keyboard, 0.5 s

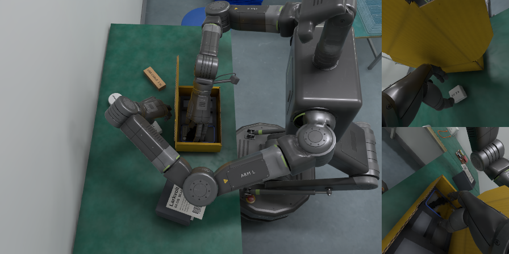R 51 998 494, -18 98 -1, 2 0 -100, 71, tips 18 31 124, 22 119 118, 3 117 124, -9 40 66, -21 39 60. L -92 973 490, -7 99 12, -83 1 -56, 50, tips 15 -14 124, 24 -79 125, 6 -79 125, -10 -40 66, -22 -39 60. Base. Camera 1818, 2 90 44, 100 -3 0

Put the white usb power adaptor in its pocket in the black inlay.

R> thumb -1 0 0 L> z7 thumb -2 13 0 index -3 7 1 middle -2 6 1
